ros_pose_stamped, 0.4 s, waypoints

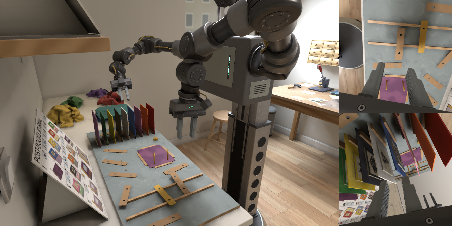R 482 -323 1016, 8 76 -65, -98 17 8, 22. L 435 223 1034, 5 -2 -100, 99 -14 5, 36. Base. Camera 790 785 1371, -43 -83 -36, -88 47 -1
right_pose: {position: {x: 0.4823, y: -0.3233, z: 1.0157}, orientation: {x: -0.571, y: 0.705, z: 0.298, w: 0.296}}
right_gripper: {position: 0.0224}
left_pose: {position: {x: 0.4354, y: 0.2233, z: 1.0341}, orientation: {x: 0.754, y: 0.656, z: 0.013, w: 0.024}}
left_gripper: {position: 0.0359}
base: {forward: 0.0000, left: 0.0000, turn_left: 0.000}

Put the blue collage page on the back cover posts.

right_pose: {position: {x: 0.4797, y: -0.3248, z: 0.9966}, orientation: {x: -0.632, y: 0.623, z: 0.327, w: 0.325}}
left_pose: {position: {x: 0.4290, y: 0.1951, z: 0.9971}, orientation: {x: 0.888, y: 0.459, z: 0.007, w: 0.017}}
